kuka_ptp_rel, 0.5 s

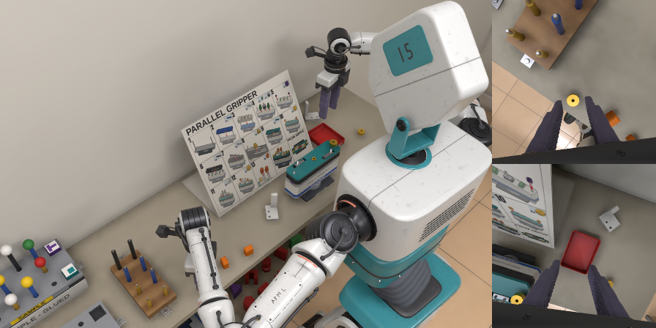R joints 104 39 -96 93 -78 92 38, 488 -192 1002, -1 1 -100, 26 -97 -1, 51. L joints 122 108 -121 127 83 -95 71, 276 449 900, 0 0 -100, 76 -65 1, 41. Torso joints 359. Base. Camera -320 747 2070, 54 -40 -74, -60 -80 0

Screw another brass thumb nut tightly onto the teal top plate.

R: PTP_REL {A1 -5.98, A2 -4.89, A3 0.64, A4 -23.09, A5 -4.17, A6 -0.69, A7 -53.96}
L: PTP_REL {A1 -0.17, A2 0.03, A3 -0.21, A4 0.00, A5 -0.23, A6 0.32, A7 0.09}
